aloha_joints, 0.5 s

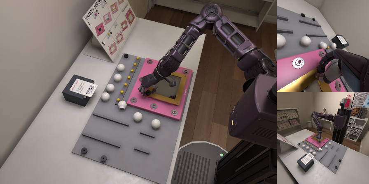R joints 109 41 -127 116 58 -41 63, 484 -91 66, -6 -3 -100, 87 48 -7, 27, tips 12 19 104, 20 59 105, 5 59 105, -8 34 55, -18 33 50. Torso joints 600. Base. Camera 369 517 943, 15 -55 -82, -95 -32 4
[1.894, 0.718, -2.225, 2.032, 1.016, -0.711, 1.100, 0.34, 0.012, 0.019, 0.104, 0.020, 0.059, 0.105, 0.005, 0.059, 0.105, -0.008, 0.034, 0.055, -0.018, 0.033, 0.050, 0.600, 0.000, 0.000, 0.000]

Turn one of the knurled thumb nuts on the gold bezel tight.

[1.836, 0.740, -2.162, 1.796, 1.905, -0.584, -0.378, 0.34, 0.013, 0.019, 0.104, 0.020, 0.059, 0.105, 0.005, 0.059, 0.105, -0.008, 0.034, 0.055, -0.018, 0.033, 0.050, 0.599, 0.000, 0.000, 0.000]
